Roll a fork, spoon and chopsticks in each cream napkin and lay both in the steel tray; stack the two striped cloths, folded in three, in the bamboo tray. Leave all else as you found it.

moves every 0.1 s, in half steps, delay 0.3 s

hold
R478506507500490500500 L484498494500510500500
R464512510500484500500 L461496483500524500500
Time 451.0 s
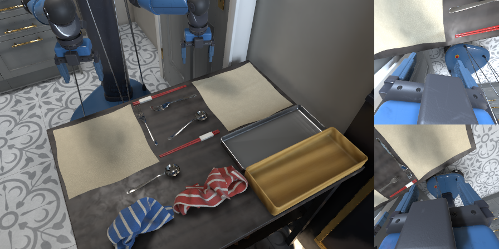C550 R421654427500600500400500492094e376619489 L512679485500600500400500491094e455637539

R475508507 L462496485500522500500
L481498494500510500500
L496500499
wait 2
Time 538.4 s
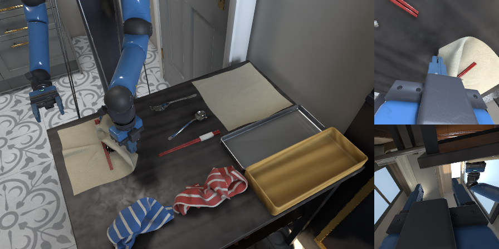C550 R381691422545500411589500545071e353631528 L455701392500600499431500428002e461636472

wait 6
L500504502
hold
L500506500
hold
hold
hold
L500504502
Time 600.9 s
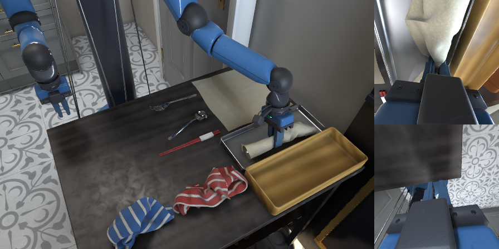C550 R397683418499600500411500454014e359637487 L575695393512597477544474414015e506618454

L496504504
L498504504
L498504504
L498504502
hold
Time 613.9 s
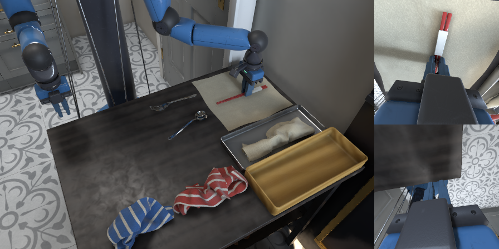C550 R397683418499600500411500454014e359637487 L561700459500600500542500409012e484635482

hold
hold
L500498500
hold
hold
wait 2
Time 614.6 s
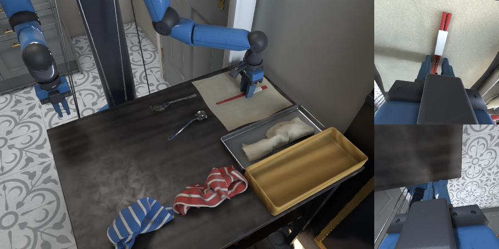C550 R397683418499600500411500454014e359637487 L561700459500600500542500409030e484635482

L498480498500502500500
L494460496500504500500
L492456496500508502500
L490464495500512502500
L485474489500520500500
L479484485500528500500
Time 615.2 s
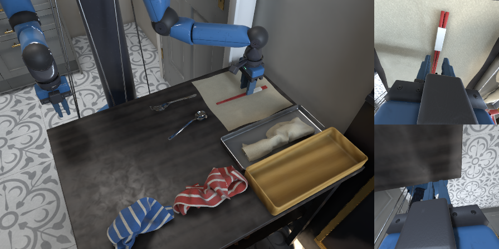C550 R397683418499600500411500454014e359637487 L560694459500600500540500408030e483635482

L475492483500532500500
L473496483500536500500
L473496483500536500500
L475496481500536502500
L473498481500536502500
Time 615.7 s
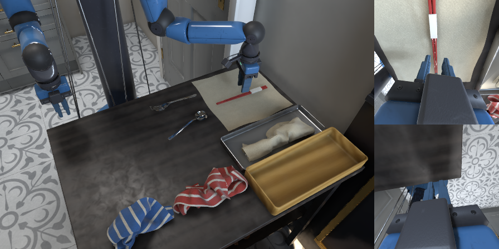C550 R397683418499600500411500454014e359637487 L555689455500600500517500401030e480635482

L475498481500536500500
L473498481500536500500
L473496481498536500503
L473496481498536500500
L473496481500536500500
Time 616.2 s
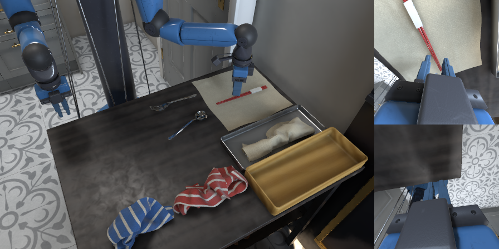C550 R397683418499600500411500454014e359637487 L548688450500600500482500402030e476636483

L473498481500536500500
L475496481500536500500
L475496481500536500500
L473498481500536500500
L473496481500536500500
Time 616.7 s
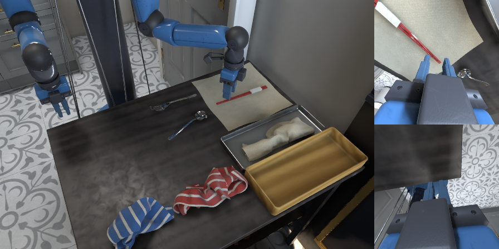C550 R397683418499600500411500454014e359637487 L540688445500600500449500414033e471637484

L473496481500536502500
L475498483500536502500
L475498483500536500500
L475500483500534500500
L477502485500534500500
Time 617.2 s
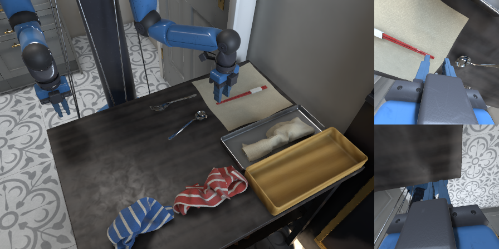C550 R397683418499600500411500454014e359637487 L533687440500600500423500437033e468637485

L479502485498534500500
L481502485498534500500
L481502487500534500500
L479502487500534500500
L479504485500534500500
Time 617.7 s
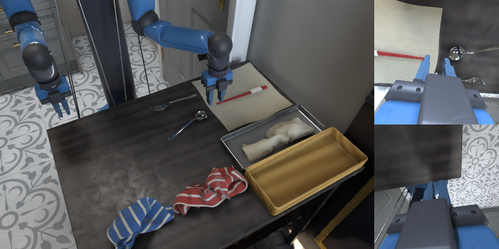C550 R397683418499600500411500454014e359637487 L527687435500600500406500466033e466637486

L479504485500534500500
L479502485500534500500
L481502485500534500500
L481502487500532500500
L479504487500532500500
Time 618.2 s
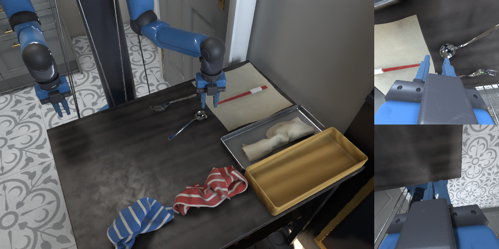C550 R397683418499600500411500454014e359637487 L521688431500600500400500498033e464638487

L479502485500534500500
L481502485500534502500
L481502487500534502500
L479504485500534500500
L479504485498534500500
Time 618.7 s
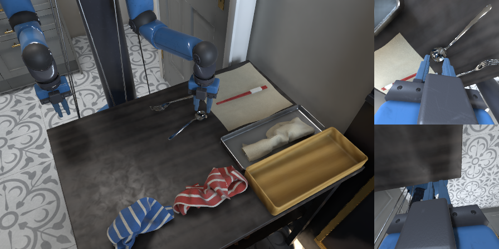C550 R397683418499600500411500454014e359637487 L515689427500600500405500530033e463638487

L479502487498534500500
L481502487500534500500
L481504485500532500500
L481506487500530500500
L483508489500526500500
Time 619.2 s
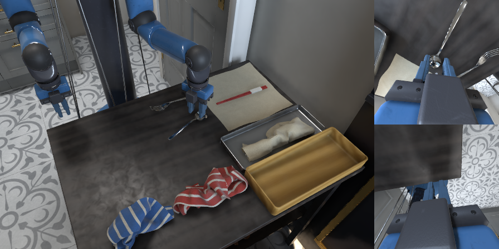C550 R397683418499600500411500454014e359637487 L510690423500600500419500559033e463638488

L490514493500518500500
L494520494500510500500
L496524498
L500526500
L500524500
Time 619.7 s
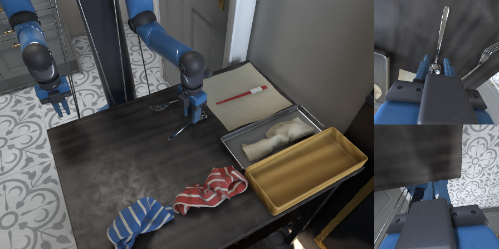C550 R397683418499600500411500454014e359637487 L506693420500600500435500576033e463638487

L500520500
L500514500
L500508500
hold
L500500500500502500500
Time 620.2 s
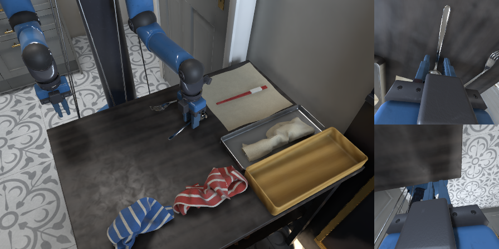C550 R397683418499600500411500454014e359637487 L506699420500600500436500577033e463638487

hold
hold
L500500500500500500497
L500500500500500500497
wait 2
L500500500500500500497
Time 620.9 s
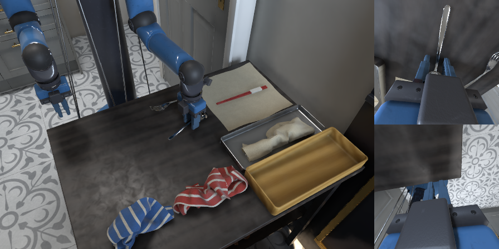C550 R397683418499600500411500454014e359637487 L506700420500600500437500577033e463638487

hold
L500498500500500500497
hold
L498500500500500500497
hold
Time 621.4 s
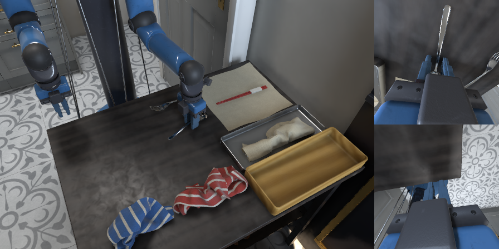C550 R397683418499600500411500454014e359637487 L506700420500600500437500577024e463638487

L500500502500500500497
hold
L500500500500500500497
hold
L500498500500500500497
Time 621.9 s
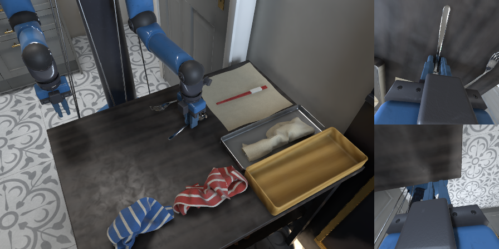C550 R397683418499600500411500454014e359637487 L506700420500600500437500577018e463638487

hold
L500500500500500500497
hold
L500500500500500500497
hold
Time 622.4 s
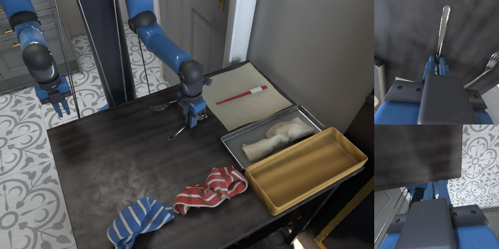C550 R397683418499600500411500454014e359637487 L506700420500600500437500577008e463638487

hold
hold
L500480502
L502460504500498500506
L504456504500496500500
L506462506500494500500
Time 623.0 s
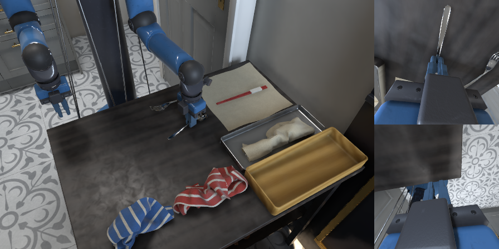C550 R397683418499600500411500454014e359637487 L505699420500600500437500577005e463638487

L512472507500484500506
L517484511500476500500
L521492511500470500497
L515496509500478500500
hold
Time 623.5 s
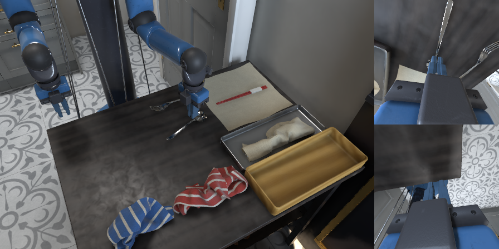C550 R397683418500600500411500454014e359637487 L508690422500600500430500571003e463638488

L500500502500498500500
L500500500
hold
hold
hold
